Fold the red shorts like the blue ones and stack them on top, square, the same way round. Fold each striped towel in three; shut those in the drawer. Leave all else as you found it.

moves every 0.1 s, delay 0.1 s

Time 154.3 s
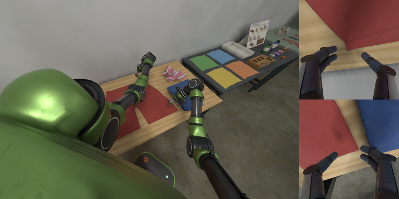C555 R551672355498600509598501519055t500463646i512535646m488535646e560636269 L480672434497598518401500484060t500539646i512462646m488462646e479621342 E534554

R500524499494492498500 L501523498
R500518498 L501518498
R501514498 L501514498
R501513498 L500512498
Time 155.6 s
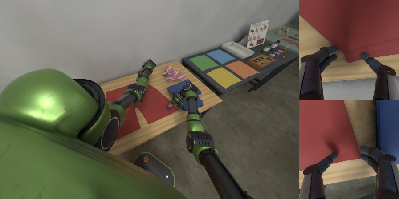C555 R551686355500600500596500529055t500463646i512535646m488535646e559632273 L481686434497598519401500484060t500539646i512462646m488462646e479621342 E534554

R500503499 L500503498
R500503498
R500502498
L500499499
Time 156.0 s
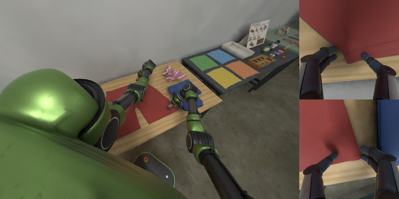C555 R551687355500600500596500529055t500463646i512535646m488535646e559632273 L481687434497598519401500484060t500539646i512462646m488462646e479621342 E534554

hold
hold
hold
R500501499 L500500498
R500502499 L500501498
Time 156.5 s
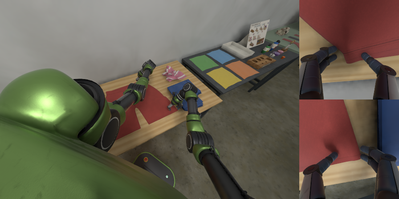C555 R551687355500600500596500529055t500463646i512535646m488535646e559632273 L481687434497598519401500484060t500539646i512462646m488462646e479620343 E534554

L500501498
hold
hold
R500502498 L500501498
hold
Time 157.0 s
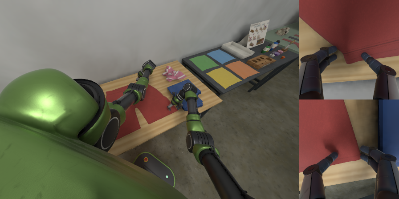C555 R551688355500600500596500529055t500464645i512535646m488535646e559631274 L481688434497598519401500484060t500539646i512462646m488462646e479620343 E534554

R500503498 Li500499501
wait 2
Rt500504500i500496500m500496500 Lt500496500i500504500m500504500
R501502499t500505500i500495500m500495500 Lt500495500i500505500m500505500
Lt500495500
Rt500505500i500496500m500496500 Lt500495500m500505500
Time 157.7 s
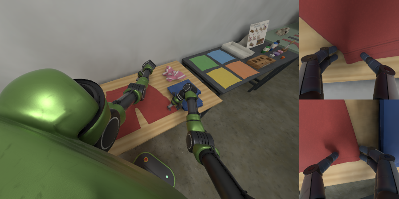C555 R551688355499600500596501529050t500465645i512532646m488532646e559631274 L481688435497598519401500484055t500536646i512463646m488466646e479620344 E534554

Rt500505499i500497499m500496499 Lt500495500i500505500m500505500
Rt500515497i500490498m500490498 Lt500495500
Rt500522494i500484496m500484496 Lt500495499i500504500
Rt500518495i500487497m500487497 Lt500486496i500512498m500510498
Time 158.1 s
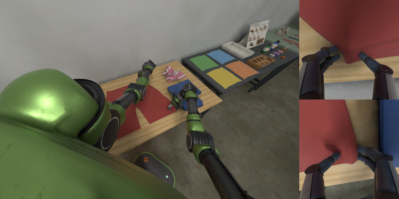C555 R551688355499600500596501529035t500473644i512525645m488525645e559631274 L481688435498598519401501484047t500532646i512464646m488470646e479620343 E534554

Rt500509498i500492499m500492499 Lt500479493i500518496m500516496
Rt500501501i500498501m500498501 Lt500483495i500517497
Rt500497503i500501502m500501502 Lt500492499i500509499m500507499
R500499498t500498502i500500501m500500501 Lt500495500i500507500m500506500
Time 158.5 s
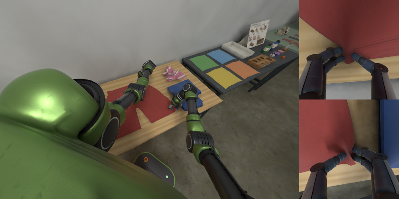C555 R551689355500600500596500529014t500485642i512516644m488516644e559632273 L481688434497598519401500484014t500513640i512479644m488484643e479620343 E534554

Rt500499502i500500501m500500501 Lt500494499i500508499m500507499
Rt500498502i500500501m500500501 L500499498t500497500i500506500m500505500
Ri500501501m500501501 Lt500503503i500500502m500499502
Lt500507504i500497502m500496502
